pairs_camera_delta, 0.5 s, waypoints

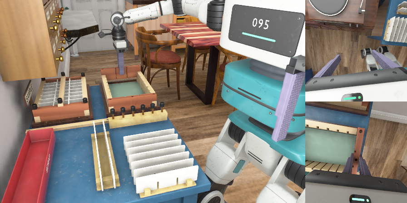R -162 -156 1245, 0 88 47, -28 -45 85, 20. L 246 81 348, 0 88 47, -49 -41 77, 128. Base. Camera 1263, 0 -88 -47

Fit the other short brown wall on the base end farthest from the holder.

R: position x=+0 y=+25 z=+14 rotation rx=+0.0 ry=+0.0 rz=+0.1 grip=-11 | L: position x=+0 y=+0 z=+0 | base forward=+0 left=+0 turn_left=+0.0
